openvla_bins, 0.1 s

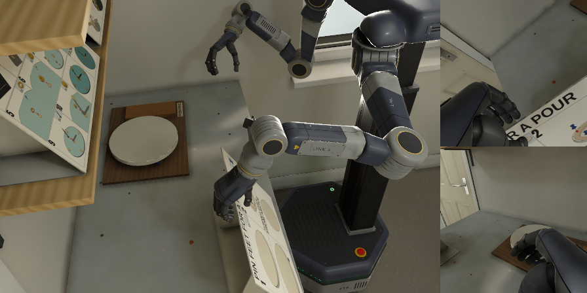R 20 -274 1508, 19 98 0, -92 18 -35, 63, tips 15 8 124, 21 85 125, 4 85 125, -12 86 121, -28 88 109. L 43 142 1034, 26 67 69, 95 -30 -6, 27, tips 15 -25 125, 21 -67 126, 4 -68 125, -12 -69 121, -28 -70 109. Base. Camera 1088, -5 -72 -69

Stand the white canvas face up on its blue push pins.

128 128 128 128 128 128 167 128 128 128 128 128 128 128 128 128 128 128 128 128 128 128 129 132 132 128 128 128 47 128 127 128 128 130 128 128 129 128 128 129 128 128 129 128 128 128 128
